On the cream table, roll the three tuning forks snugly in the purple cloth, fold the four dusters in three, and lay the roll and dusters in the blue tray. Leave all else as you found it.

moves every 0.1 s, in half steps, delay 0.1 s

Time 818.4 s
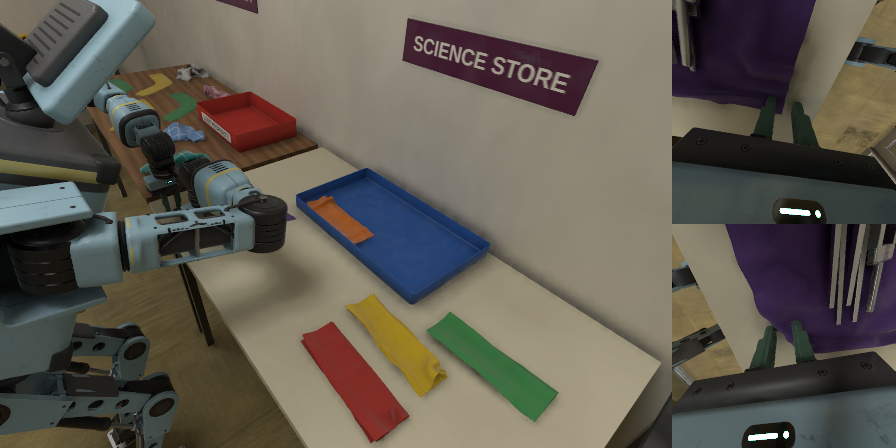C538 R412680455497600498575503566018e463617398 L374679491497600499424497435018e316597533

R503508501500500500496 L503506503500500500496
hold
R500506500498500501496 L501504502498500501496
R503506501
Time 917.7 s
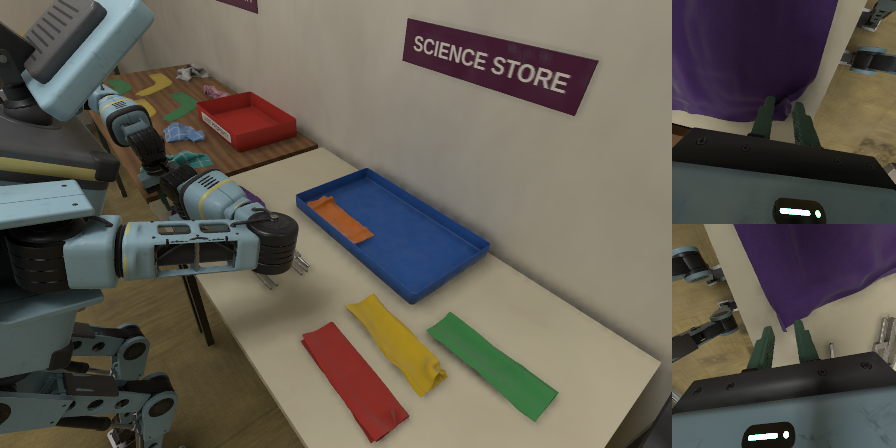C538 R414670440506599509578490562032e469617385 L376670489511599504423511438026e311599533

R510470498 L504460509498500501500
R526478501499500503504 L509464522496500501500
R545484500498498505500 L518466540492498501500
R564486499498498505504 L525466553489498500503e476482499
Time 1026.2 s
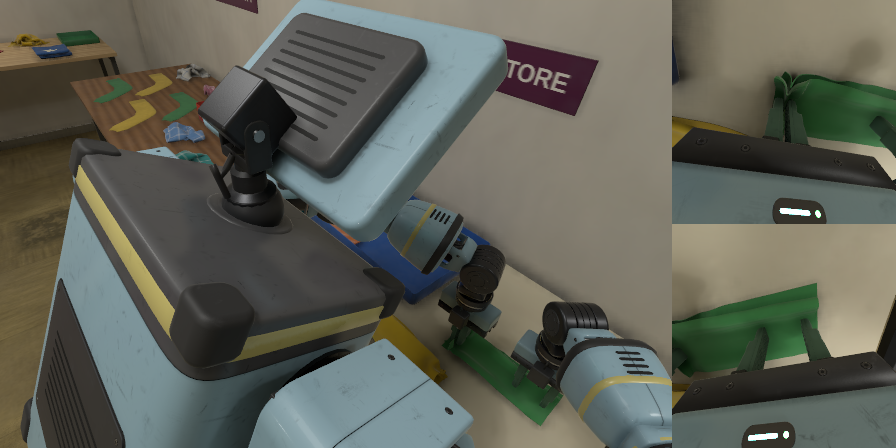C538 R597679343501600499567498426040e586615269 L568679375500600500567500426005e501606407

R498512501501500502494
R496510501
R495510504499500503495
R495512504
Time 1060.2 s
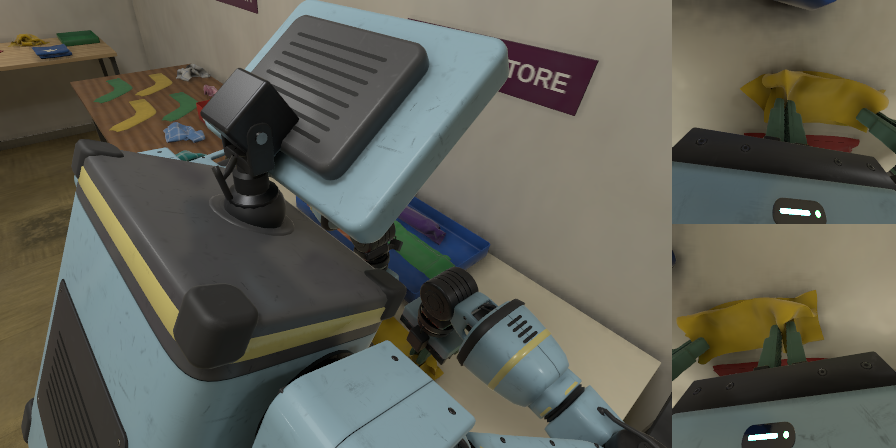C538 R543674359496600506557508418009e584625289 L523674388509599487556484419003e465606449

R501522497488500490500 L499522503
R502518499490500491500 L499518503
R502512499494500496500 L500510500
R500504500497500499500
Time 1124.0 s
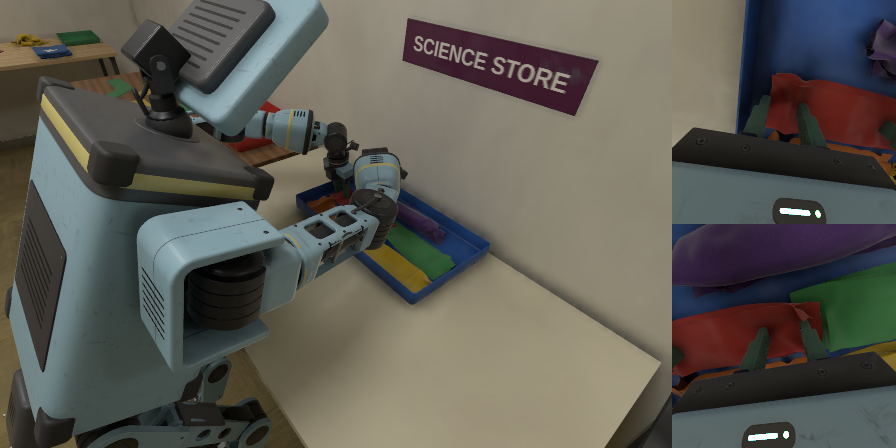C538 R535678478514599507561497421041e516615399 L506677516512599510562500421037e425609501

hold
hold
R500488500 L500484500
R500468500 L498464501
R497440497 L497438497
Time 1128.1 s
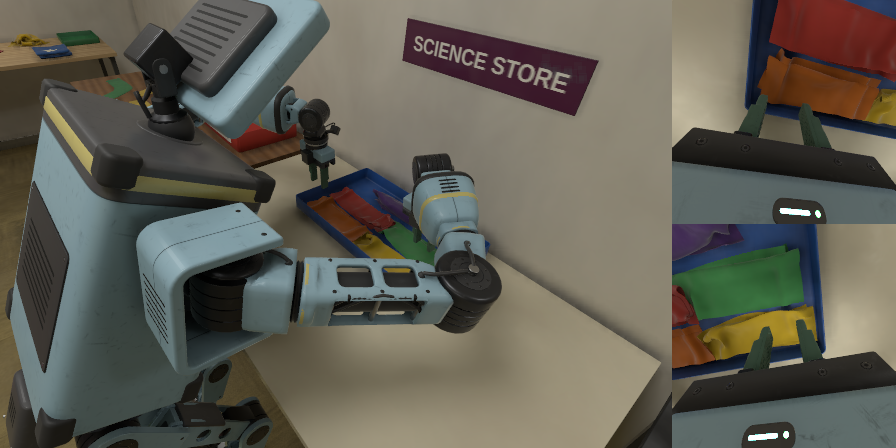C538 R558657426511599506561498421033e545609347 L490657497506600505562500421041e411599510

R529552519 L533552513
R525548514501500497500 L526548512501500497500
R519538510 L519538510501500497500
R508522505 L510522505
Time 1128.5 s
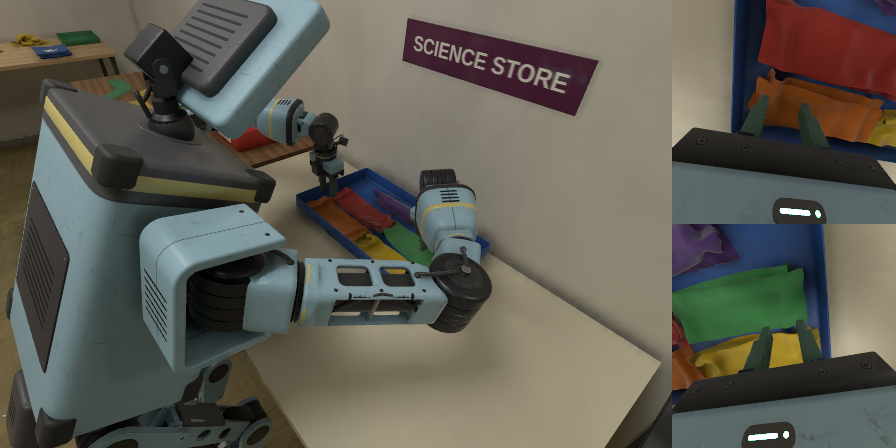C538 R563667429512599506561498421033e544613350 L496667500507600506562500421041e416605507

hold
hold
hold
R500508500 L504508500499500498503
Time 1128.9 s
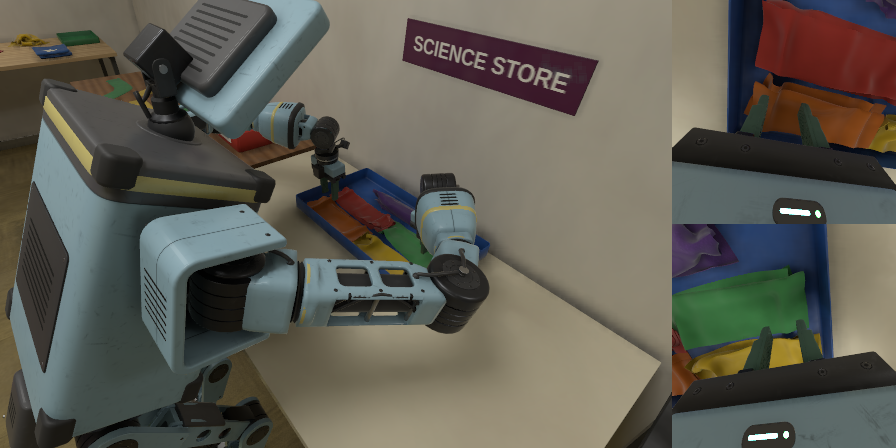C538 R563668429512599507561498421033e544613350 L496668500507600506562500421041e416605507

R502516499 L507516502499502496505
R502522499 L506520500
R500524500 L504522500
R500526500 L504524499e506504498
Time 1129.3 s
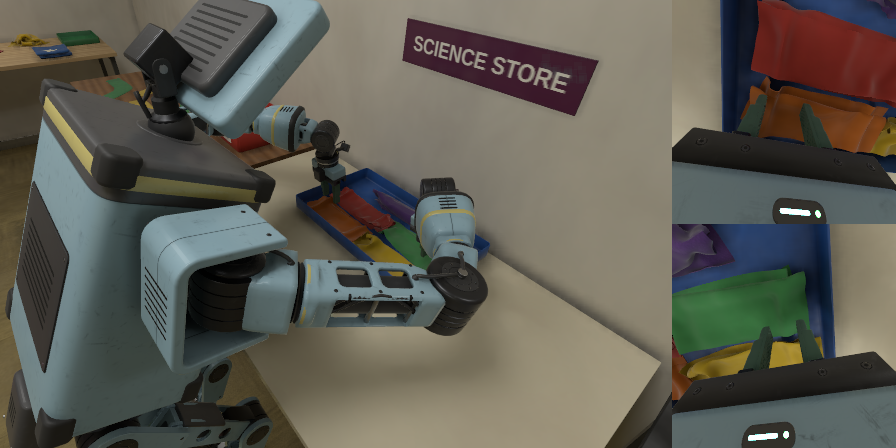C538 R564672429512599507561498421033e544615350 L497672500509599506561499421046e417608507

R500526500e499504498 L504526499
R500522500 L503522497
R500514500 L501518497
R500510500
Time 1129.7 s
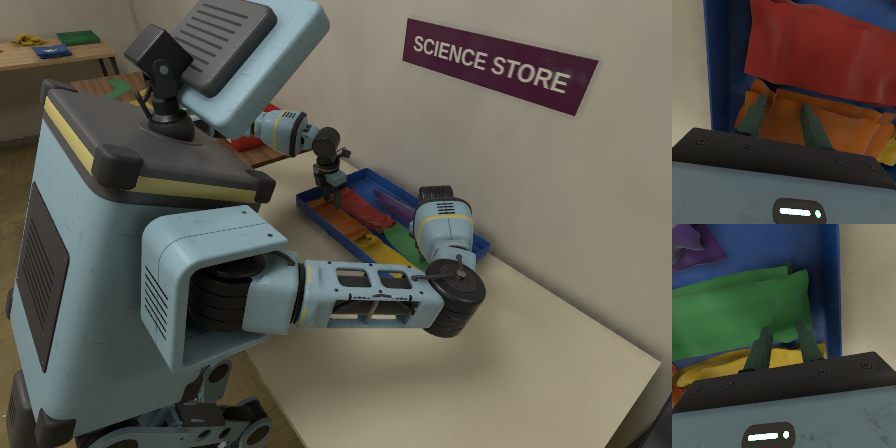C538 R564677429512599507561498421033e543617350 L498676500509599506561499421046e418609506

hold
R500500500 L500500500
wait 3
R500502500
R500504500 L500502500
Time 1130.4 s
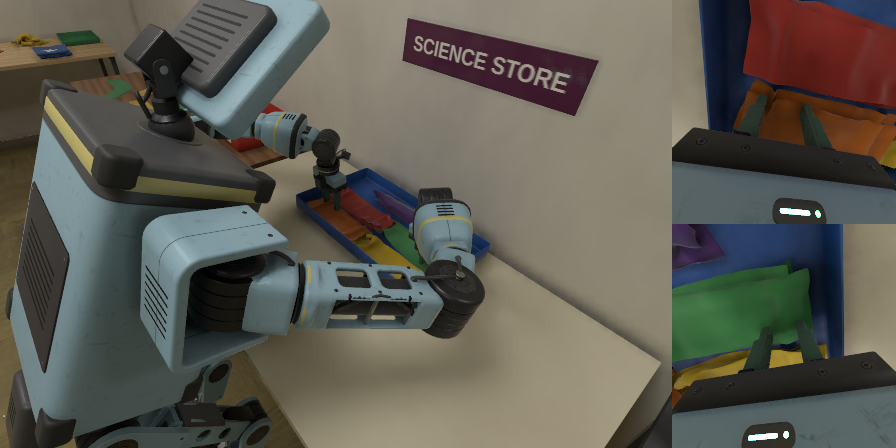C538 R564677429512599507561498421033e543617350 L498677500509599506561499421046e418609506

R500504500 L501504502
R500504500 L501504502
R501506502 L500504500
R501506502
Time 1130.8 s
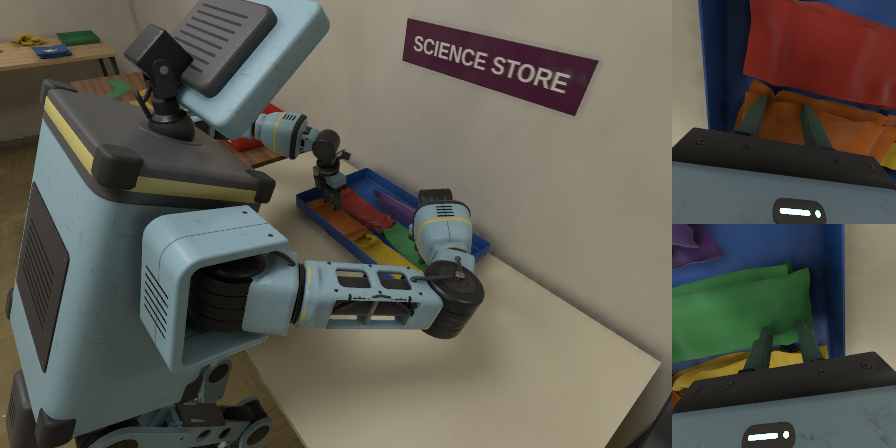C538 R564678429512599507561498421033e543617350 L498677500509599506561499421046e418610506

R502506499500500500497 L500502500502500499503
R503508497 L501504502
R505506496 L499504503500500500504
R504506494500500500509 L498502505
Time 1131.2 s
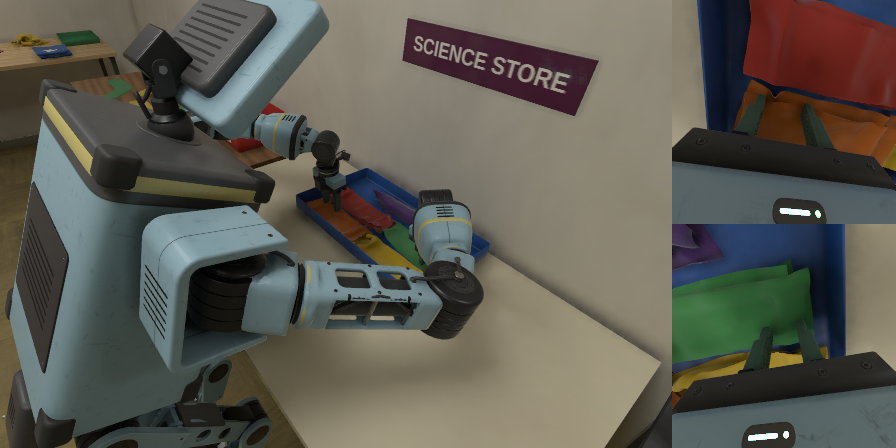C538 R564678429512599507561498421033e543617350 L498678500509599506561499421053e418610506

R504506494 L498502505500500500503
R504506494 L498504505
R506506493 L497504503500500500504
R506506493 L497504503
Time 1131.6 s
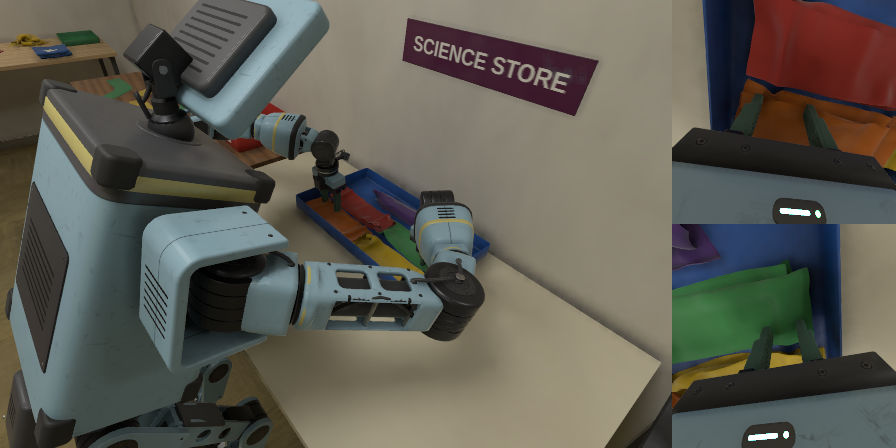C538 R565678428512599507561498421032e543617349 L497678501509599506561500421060e417610506

R506506493 L500504504498500501503
R503506492 L498504505
R503506492 L497504503500500500504
R504506494 L497504503
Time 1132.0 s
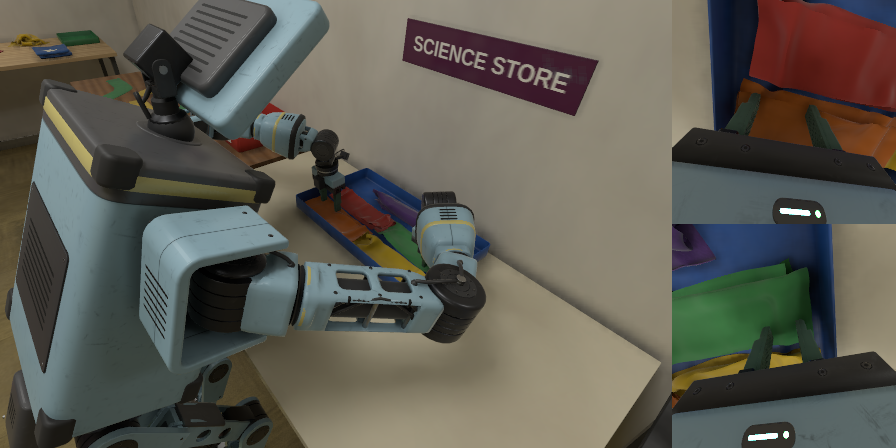C538 R565678427512599507561498421032e543617348 L497678501509599506561500421067e417610506

R505506496
hold
hold
hold
R501494497 L499490503
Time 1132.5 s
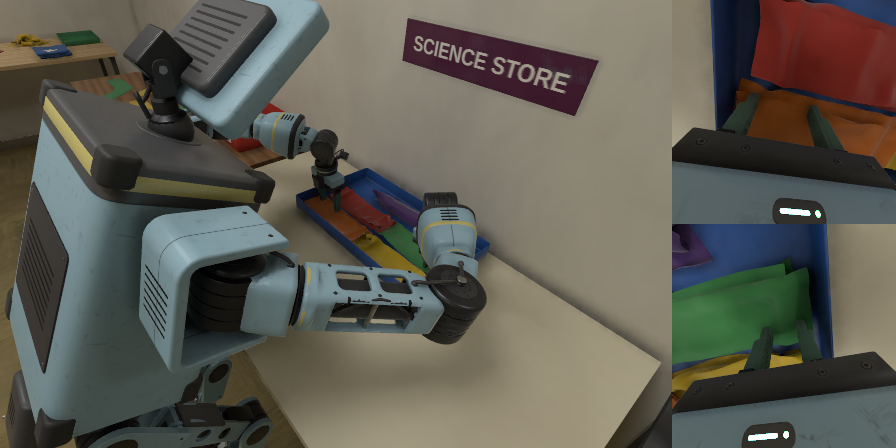C538 R566678427512599507561498421032e543617348 L496678502509599506561500421067e416610507

R501478497 L500474500499500498496
R498454501 L501454497
R494440500499500498503 L500440494500500500495
R488434502 L500434489
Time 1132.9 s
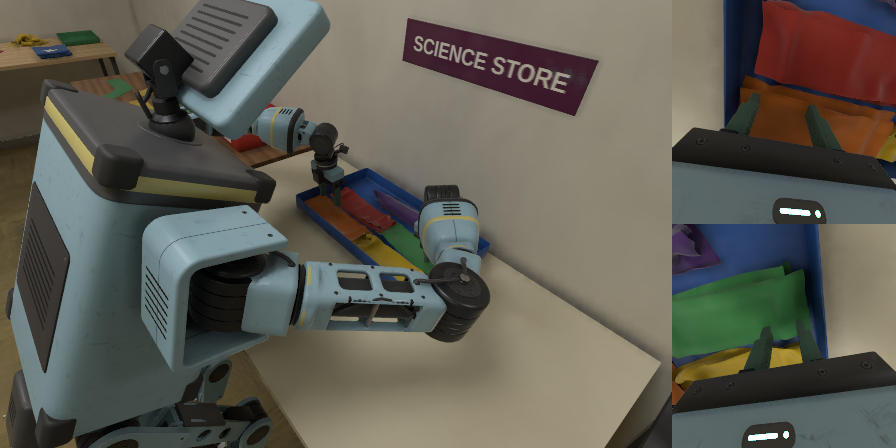C538 R565670426513599507561498421033e544614347 L496669501509599506561499421058e415606508

R484438504500500500504 L502438482498500501494
R477444507 L503444475e506468500
R471452507500500500503 L504452471500500500494
R471462509e501478508 L504462471
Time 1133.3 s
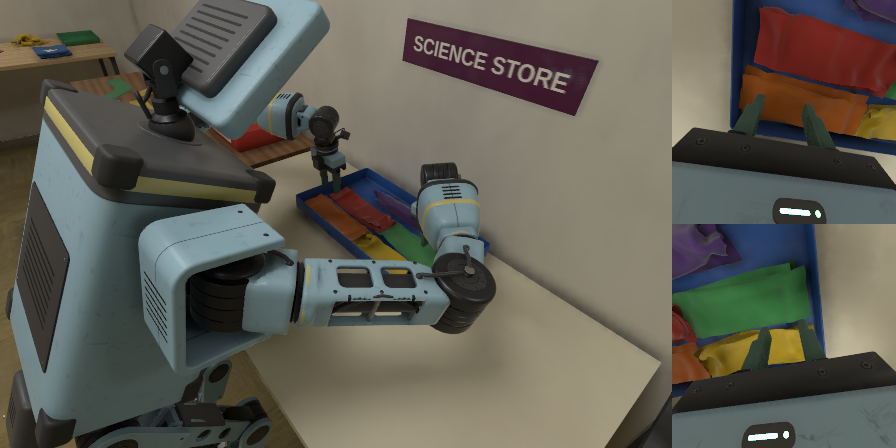C538 R561658428513599507561498421040e545610348 L497657496510599506561499421046e416600508

R475474507 L503474475
R487488505 L503488486
R494498502499500503500
L500500500
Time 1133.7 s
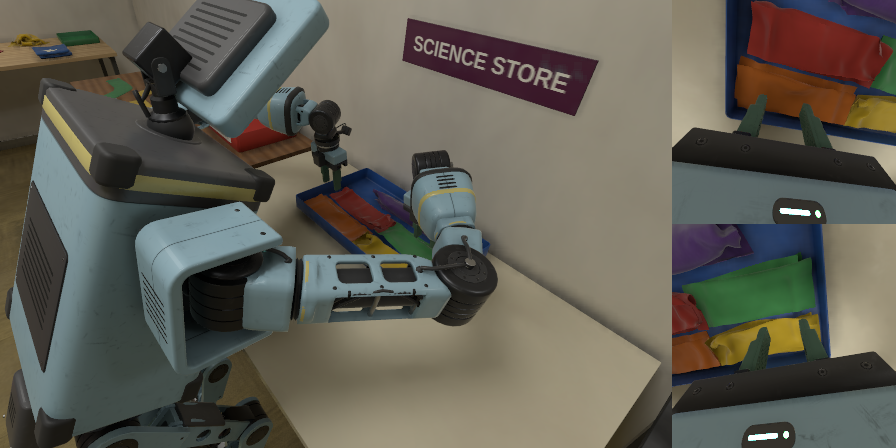C538 R557654429513599507561498421040e545607349 L497653493509599506561499421046e417598507

R500500500
hold
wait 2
R500502500
L500500500
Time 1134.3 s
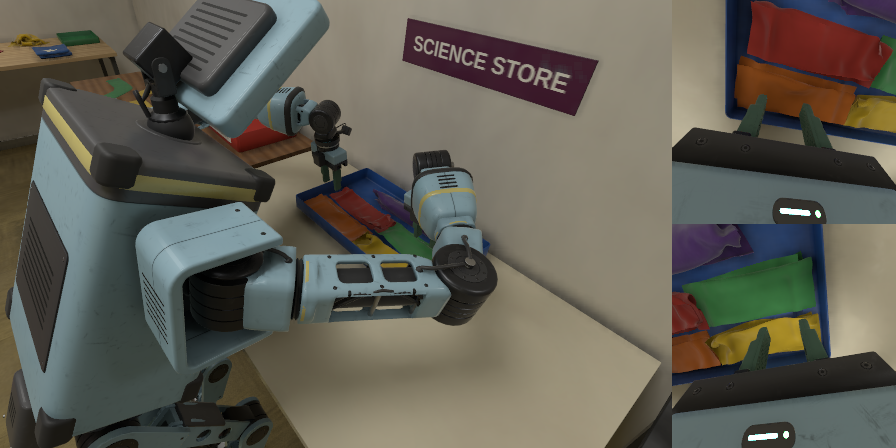C538 R557654429512599507561498421040e545607349 L497653493510599506561499421046e417598507

hold
hold
R482486481499500503510 L477488496499500503508
R464472462498500505520 L451474491498500505517
R452460448497500508500 L431464488498498505500
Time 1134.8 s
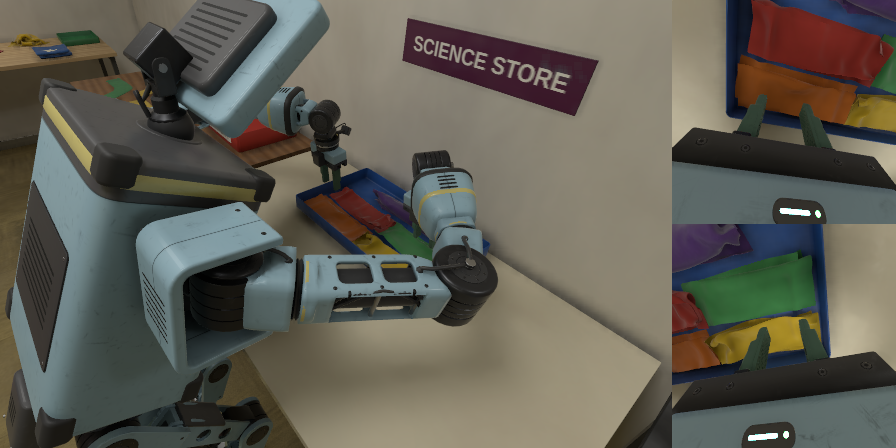C538 R554651425511599506561498421057e546607345 L493651492508600505561499421063e414597509

R444460442495500508513 L422462487498498505508
R443462441497500508500 L418464488496500506500
R445466440497500508507e504484454 L416468487496500506507
R447470439497500508500e502482454 L411472487496500506500e433484515
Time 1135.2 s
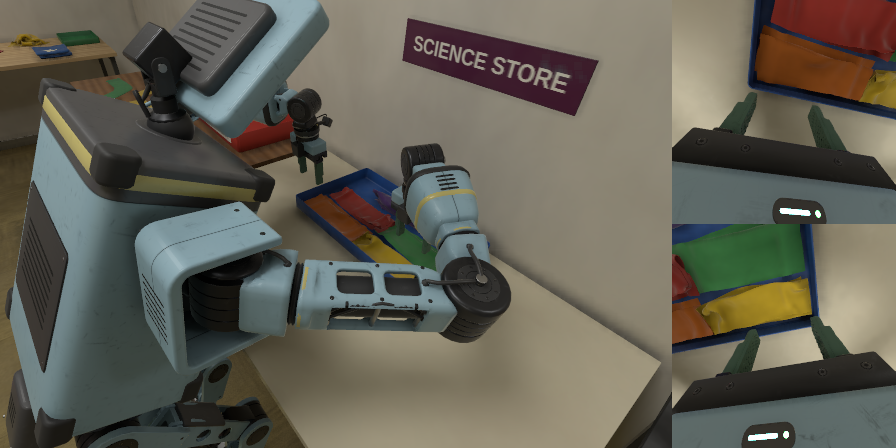C538 R542643412506600504561500421077e546604336 L476643489505600503562500421078e401594513

R447474439496500506508 L408474488496500506507e428482513
R446474437496500506500 L406476489498500505500
R445480435495500504507 L403482488498500505508
R448482438497500503500 L405482487498500505500
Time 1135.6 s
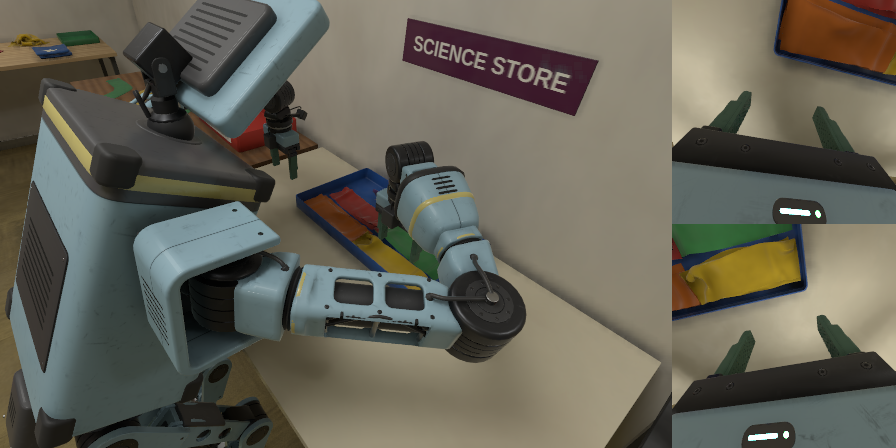C538 R532639401502600502561500421092e546601326 L458639487502600502561500421092e384591516

R455484444497500503508 L412482489497500503507
R463488454497500503500 L428488491497500503500
R474492465 L447492495497500503500
R486496480499500503500 L471496496
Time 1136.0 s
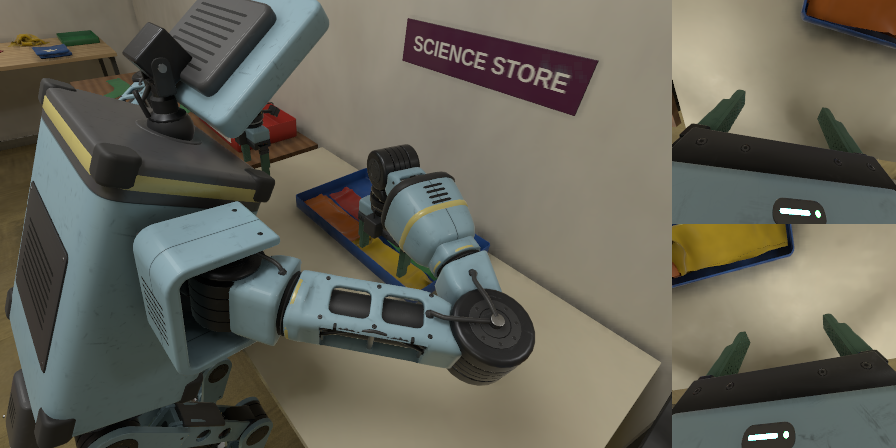C538 R523635390501600500562500421100e544600318 L441635485500600501562500421100e370591515

L489498498
hold
R500500500
hold
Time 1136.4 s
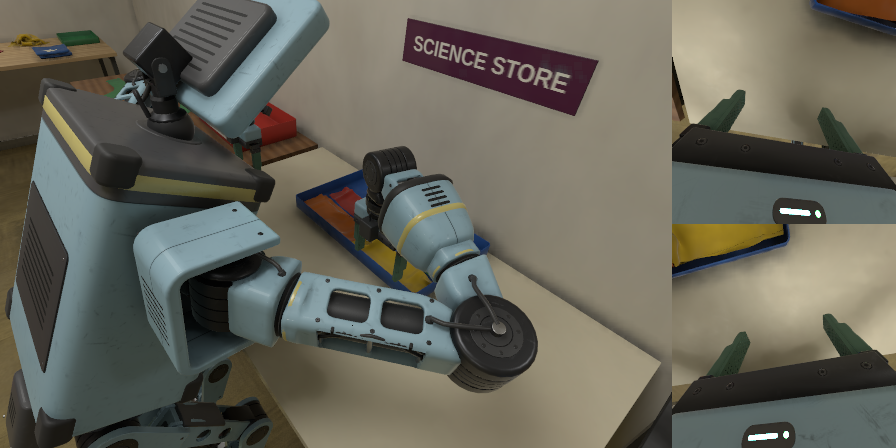C538 R522635388500600500561500421100e544600318 L438635485500600500562500421100e369591515

hold
hold
R500498500
hold
hold
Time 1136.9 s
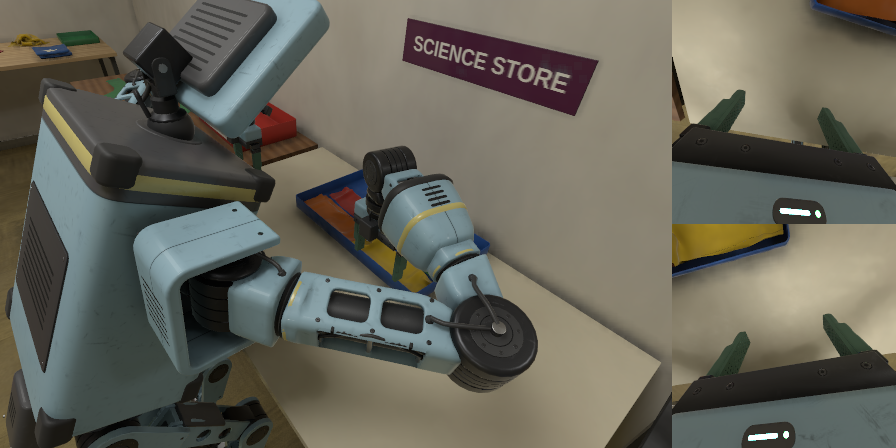C538 R522635388500600500561500421100e544600318 L438635485500600500561500421100e369591515

hold
hold
hold
hold
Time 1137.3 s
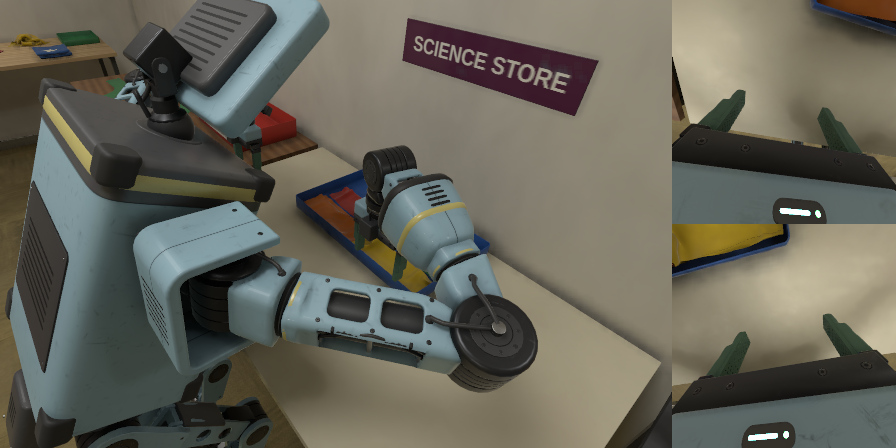C538 R522635388500600500561500421100e544600318 L438635485500600500561500421100e369591515

hold
hold
hold
hold
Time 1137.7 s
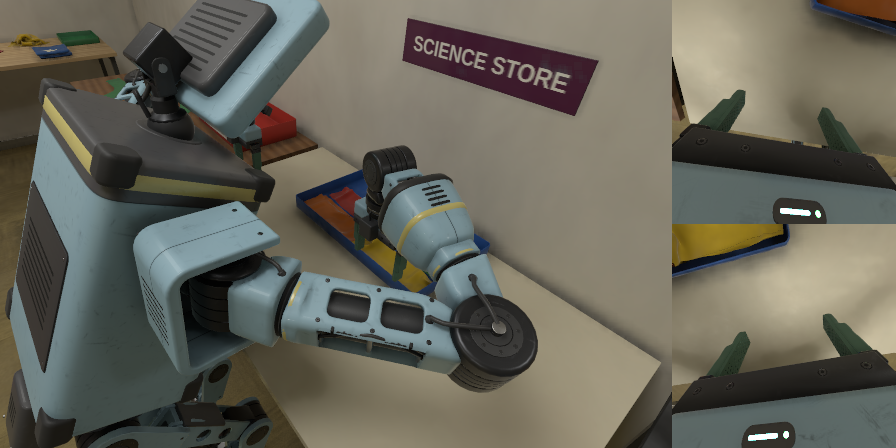C538 R522635388500600500561500421100e544600318 L438635485500600500561500421100e369591515

done
